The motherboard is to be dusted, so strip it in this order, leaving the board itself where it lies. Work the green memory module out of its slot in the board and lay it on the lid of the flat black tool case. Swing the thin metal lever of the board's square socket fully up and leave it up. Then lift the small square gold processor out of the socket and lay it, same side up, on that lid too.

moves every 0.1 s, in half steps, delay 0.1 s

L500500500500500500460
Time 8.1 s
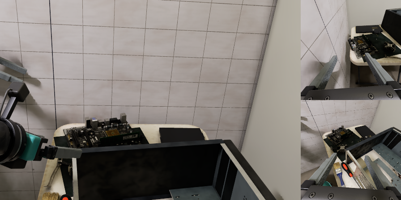C527 R463601391533556576592501460080e419609298 L408614498587546516519499402080e322612435

L508504499499500503460
L522508495499498507460
L541516489496498515460
L558522483494496520462
L574528480492496526500
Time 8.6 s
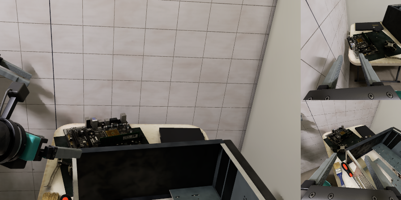C527 R463601391533556576592501460080e419609298 L415616496583553516520498402042e323612439

L585532475491494528500
L591534473490494533500
L593532472490494533500
L589528474490492533500
L587524470489492535500
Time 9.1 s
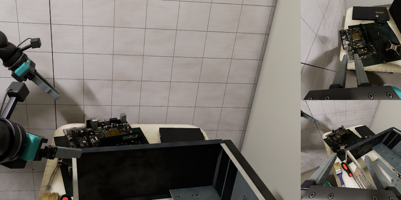C527 R463601391533556576592501460080e419609298 L439625489564575514526496404018e339613467

L578518470491494534500
L567510473491496530500
L560506472491496528500e611448554
L553502472490496526500e606448536
L550496474492494526500e604468513
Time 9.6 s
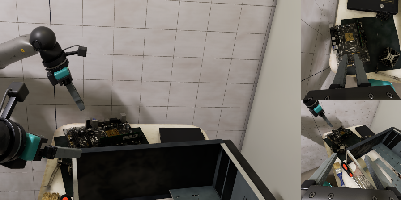C527 R463601391533556576591500460080e419609298 L459628482539592511533497406018e372602491

L550494469492496526500
L556496464489496529500e619492472
L558502463490496531500e613478470
L547518468491496530500e591472473
L533538477493496525500e559478480
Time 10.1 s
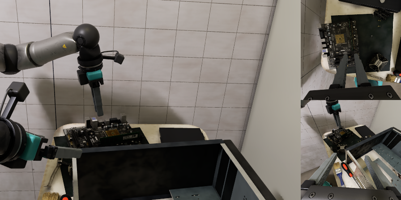C527 R463601391533556576591500460080e419609298 L473628474512599503538499408018e402596488

L515552489496498515500e525486493
L503554497497498508500e503494501
L500546500e496502502
L500532500498500501500
hold
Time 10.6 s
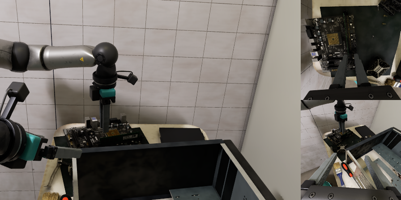C527 R463601391533556576592501460080e419609298 L476641472500600500540500409018e410593485

L499502498500500500500
hold
L500500500
L496504500
L486510493
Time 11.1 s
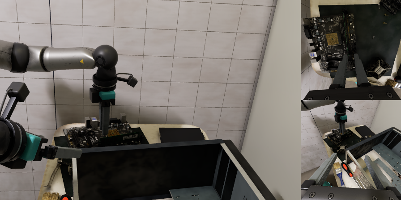C527 R463601391533556576592501460080e419609298 L475642472500600500540500409018e410593485

L478522486
L478540486
L483548490
L491540495
L497528499
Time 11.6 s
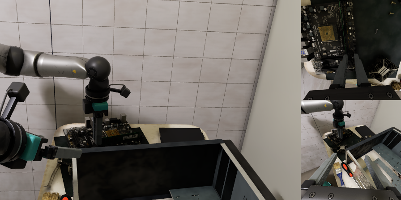C527 R463601391533556576592501460080e419609298 L471650469500600500540500409018e406596486

L495516498
L491512495
L489514494
L490510498
L496494500
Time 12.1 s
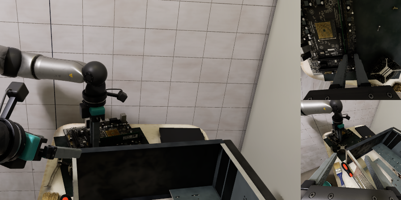C527 R462601391533556576592501460080e419609298 L469653468501600501541500409018e404597486

L498486505
L505484517
L517492528501498497500
L539498529504498489500
L558502527506500484500
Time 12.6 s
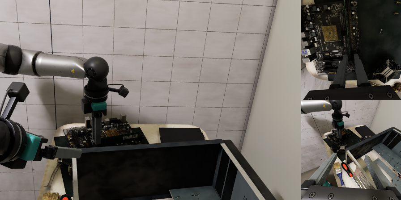C527 R463601391533556576592501460080e419609298 L471650473502600501541500409018e404596487

L567506527508502483500
L563508529508500483500
L548506520508500483500
L532502514506500484500
L516502506504500489500
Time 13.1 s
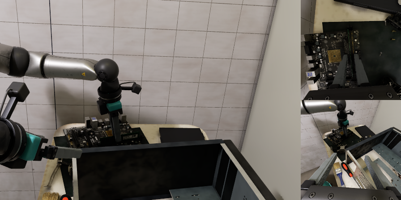C527 R463601391533556576592501460080e419609298 L486652479517598508541500409018e409596484

hold
hold
hold
L500500500500500500482
hold
hold
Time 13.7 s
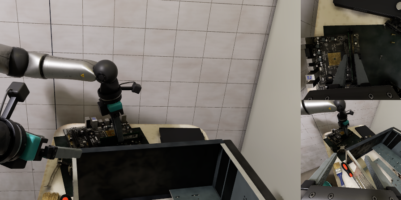C527 R463601391533556576592501460080e419609298 L487652480520598509541500409016e409596484

hold
hold
hold
L499500498503500501500
L501498497506500504500
L501498497511500504500
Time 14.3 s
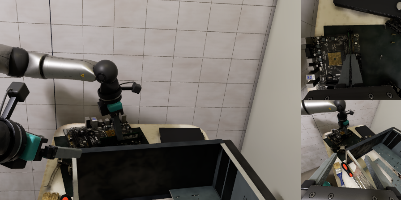C527 R463601391533556576592501460080e419609298 L487652480519598510541501409002e409596484

L501496497513500505500
L500494500511500506500
L500494500508500503500
L500494500
L498494501
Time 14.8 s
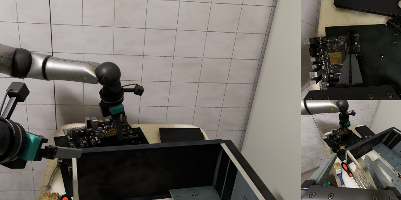C527 R463601391533556576592501460080e419609298 L487651479516597518541510409003e412596482

L498492501496500500500
L500490500495500498500
L500490500495500498500
hold
hold
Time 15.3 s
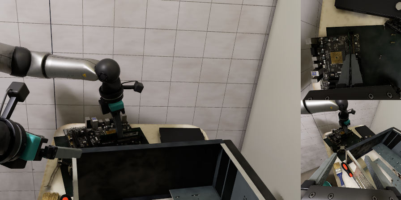C527 R463601391533556576592501460080e419609298 L487649479517597515541507409002e411595483

hold
L501482502
L506464499498498496500
L523450497494490492500
L538452492488482488500
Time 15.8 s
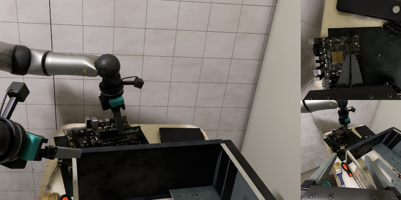C527 R463601391533556576592501460080e419609298 L488645479518597514541506409002e411594484

L550466489486478482500
L553482487484476479500
L555492487484474479500
L556496488484474479500
L557498490484474479500
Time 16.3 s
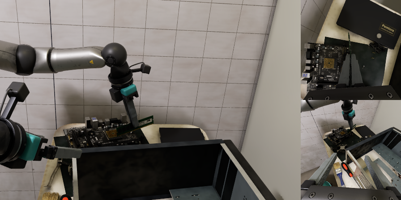C527 R463601391533556576592501460080e419609298 L500637477531595506558487420002e416593481

L554498489484474479500
L554498489486474478500
L554500489486474478500
L555500491483474477500
L555500491483474477500
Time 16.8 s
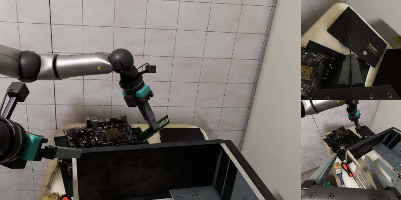C527 R463601391533556576592501460080e419609298 L515637474548588503571464440002e420596476

L555498491484474479500
L553498492484474479500
L553498492484474479500
L553502492484474479500
L553506492486474478500
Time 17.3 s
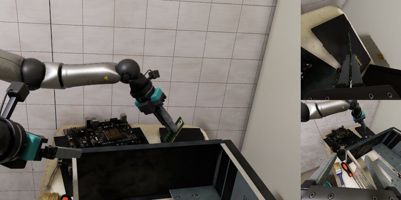C527 R463601391533556576592501460080e419609298 L530637472564577504573441465002e424598468

L550516493486476478500
L539532494487480481500
L527544497490484487500
L515548500494488492500
L506542499496494495500
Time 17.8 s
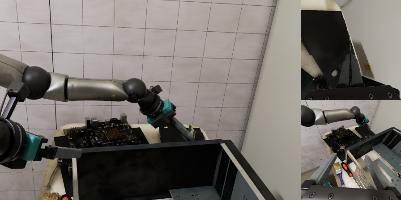C527 R463601391533556576592501460080e419609298 L541644470575566509567426488002e429600459

L502530499499498498500
L500522500
L500516500500500500500
L500514500
hold
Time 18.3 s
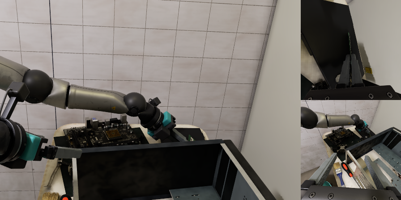C527 R463601391533556576592501460080e419609298 L542652470576564510565425491002e431600455

hold
hold
L503500501501500502511
L504494500
L500496500
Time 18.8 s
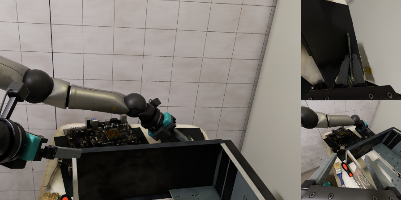C527 R463601391533556576592501460080e419609298 L543651470576564510565424491013e431600455

L495500502
L490500502
L486500502
L481500502
L479500503
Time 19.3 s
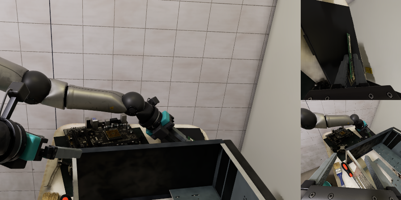C527 R463601391533556576592501460080e419609298 L541651470576564510565425490013e429602456

L478498505
L475494502
L477478502499502503500
L479458498500504504500
L474436496501506508500
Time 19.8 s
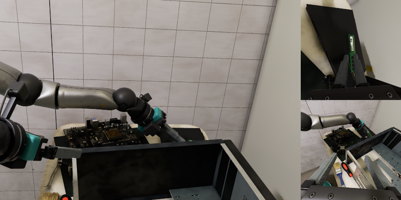C527 R463601391533556576592501460080e419609298 L535647471575565510566425490013e422607462

L462426497502508514500
L444436501503512521500
L429456503506518528487
L422478506506522533500
L423492508505522535500
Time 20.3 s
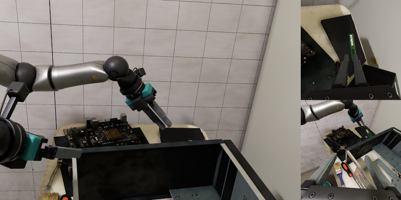C527 R463601391533556576592501460080e419609298 L520632471563577505576439480007e417603472

L421502509505520535500
L421502509506520533500e487486521
L422502511506520533500
L422502511505520535500
L422500511505522535500
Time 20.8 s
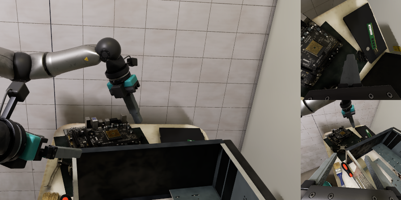C527 R463601391533556576592501460080e419609298 L499632473538593499586465462000e413598480

L422500511506522533500
L422506511506520533500
L424514507506518533500e488478523
L438528503503516527500e486476524
L452540499503512521500e487488515
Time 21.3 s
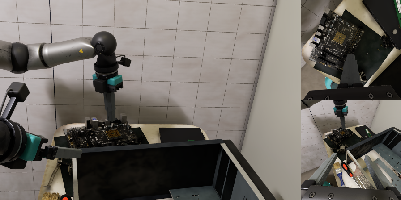C527 R463601391533556576592501460080e419609298 L479634475509600500583492445000e410593485

L470542496501508513500e491502504
L482534495501504508500
L493520499
L499506498
hold
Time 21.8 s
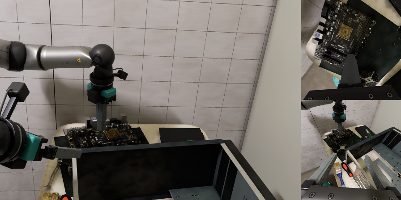C527 R463601391533556576592501460080e419609298 L473642475500600501581500441000e407593487

hold
L489506496
L476516491497500499500
L462526484
L456534480
L469540483
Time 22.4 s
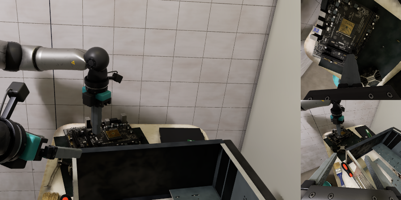C527 R463601391533556576592501460080e419609298 L468645473501600500581499441000e403594489

L486540493498500501500
L500528500
L508514503
L511504504
L509500505
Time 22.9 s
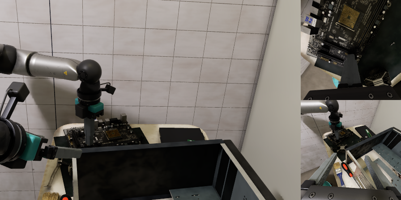C527 R463601391533556576592501460080e419609298 L465653471500600499581499441000e400596489

L508496503
L508496503
L508496503
L505500502
hold
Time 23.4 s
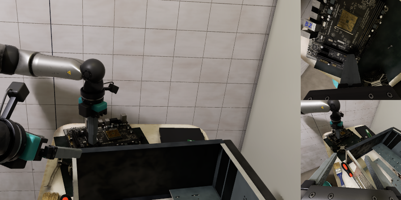C527 R463601391533556576592501460080e419609298 L467653472500600499581499441000e401596488

L500498500
L496484502502500499500
L494472507503500497540
L500476515509498490540
L509488525514498483540
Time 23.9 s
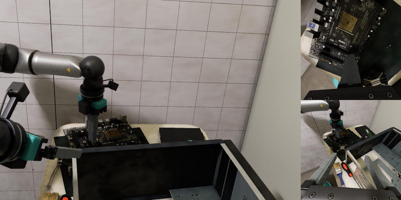C527 R463601391533556576592501460080e419609298 L467649472502600500581499441002e401595489

L516496532516498478540
L520498535519498474540
L520500535520496471500
L520500535520496471500
L520500535519496474500
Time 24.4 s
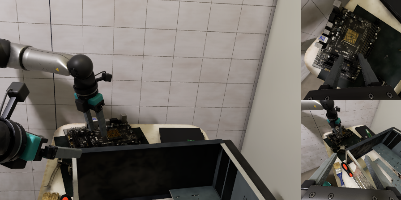C527 R463601391533556576592501460080e419609298 L471648481522596517581491443047e394593493

L519500533519498474500
L517498529518498477500
L515498524513498481500
L510498517510498487500
L506500513507500490500
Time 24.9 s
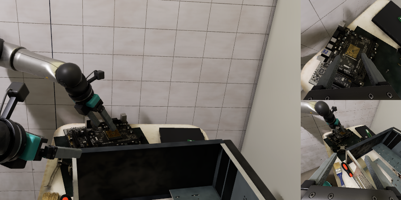C527 R463601391533556576592501460080e419609298 L476647489541585533580483442060e388592495

L502500505504500494500
hold
hold
hold
L503508503501500502500
L509518505503500501500
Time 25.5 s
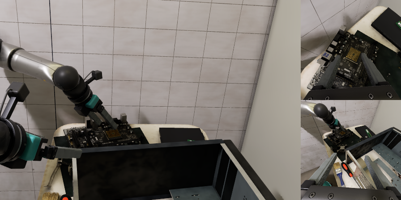C527 R463601391533556576592501460080e419609298 L476647491545582536580481442060e387592495

L511524504
L509526505
L506522504
L503514501503500501500
L504506498
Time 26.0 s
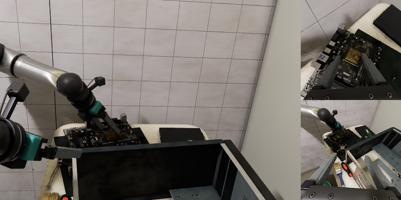C527 R463601391533556576592501460080e419609298 L478653492545582537580482442060e388596493

L507500497500500500500
L505498498
L503498497
L503494497
L503490497
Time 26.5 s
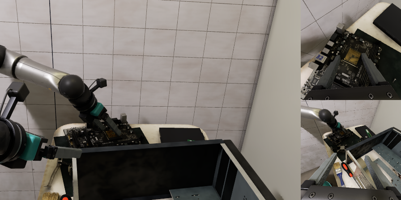C527 R463601391533556576592501460080e419609298 L479653492544582538580483442061e390597492

L502482495
L500478496
L503474492
L506472489
L509472481
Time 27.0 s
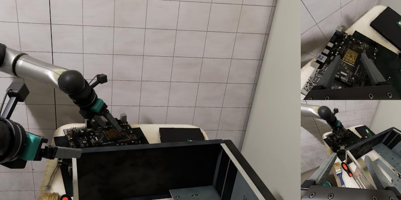C527 R463601391533556576592501460080e419609298 L480649490544581537580483442060e390596492

L511474475
L514480472
L513486470
L511490471
L511494475
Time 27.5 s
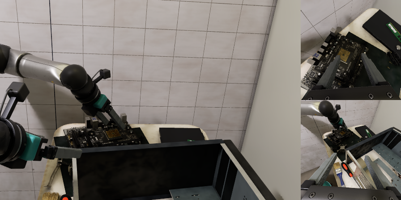C527 R463601391533556576592501460080e419609298 L483643484544582537580483442060e395597490

L508498483
L505500491
L497496503500498500500
L491492515500494500492
L491492519499486503500
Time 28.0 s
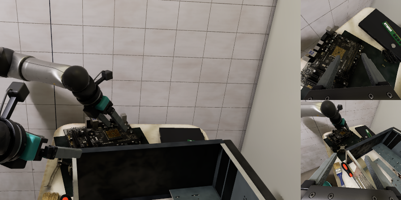C527 R463601391533556576592501460080e419609298 L484642480544582537580483443060e398598488

L495496519498478505500
L498500521498470505500
L496502521498466505500e530496489
L494500522498466505500e534486492
L494500522497466508500e534484492
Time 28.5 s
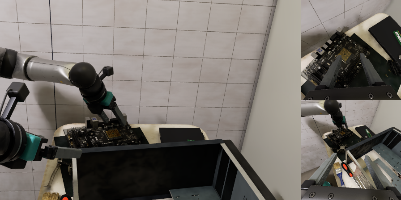C527 R463601391533556576592501460080e419609298 L483641486532584544591485462052e402598487

L496502521497464508500e535484491
L496502521499464507500e533484490
L495502519498466505500e531484491
L495502519498466505500e531482491
L495504519497466508500e532482488
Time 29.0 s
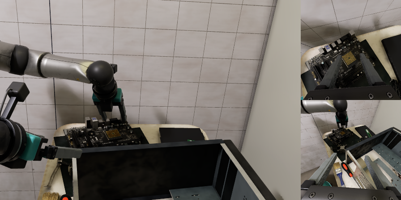C527 R463601391533556576592501460080e419609298 L481641491511586549599491494052e411594484

L497504517497466508500e533480485
L495510513498466505500e530484484
L495516509498466505500e529486481
L493520505498470505500e529488481
L496522502498476505500e525490482
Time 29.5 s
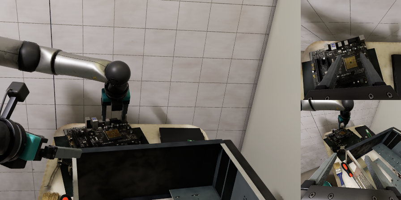C527 R463601391533556576592501460080e419609298 L480643495490588547596497526052e420589480

L497518499499482503500e518494486
L500512500500488500500e511496491
L500506500500494500500
hold
hold
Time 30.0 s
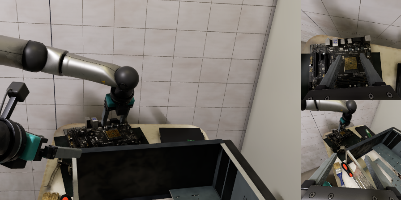C527 R463601391533556576592501460080e419609298 L479648495481588544591500541052e424588477

hold
L498500501500506500508
L497502499501512497500
L497504499502518495500
L499504498504524494500
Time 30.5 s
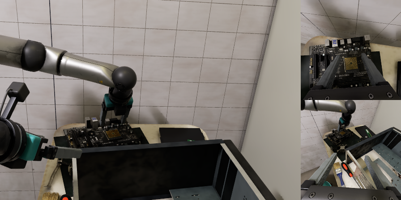C527 R463601391533556576592501460080e419609298 L479648495485588545594498535060e423588478

L497504499506530493500
L497504497507532490500
L497506497507534490500
L498506496507536490500
L498506495505536491500
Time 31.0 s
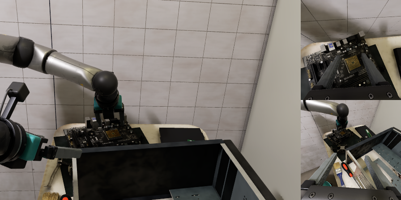C527 R463601391533556576592501460080e419609298 L479649495506585552599489506060e413589485

L496504495505534491500
L498504495507534490500
L497506493507534490500
L497506493505532491500
L498506495504528494500
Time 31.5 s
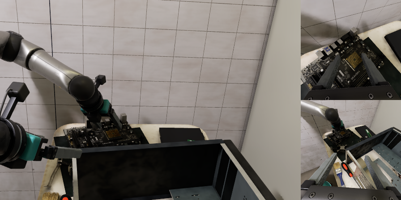C527 R463601391533556576592501460080e419609298 L478650493530580552595482474060e403587492

L498510496503520497500
L501512497501512497500
L504514498501506497500
L503514501
L503508501
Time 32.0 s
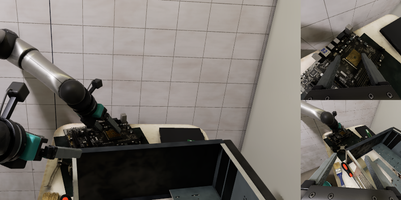C527 R463601391533556576592501460080e419609298 L478653493540578549589479460060e398586494

L501502502500500500500
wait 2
L505502502
L508502503
L510502502
L512502501
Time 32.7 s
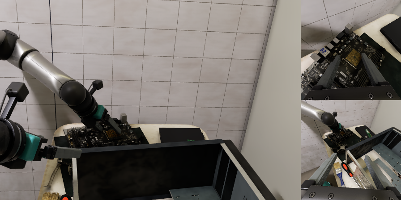C527 R462601391533556576592501460080e419609298 L479653493539578549590480460060e398587494

L511500500
L508498499
L505494498
L505490498
L505484498
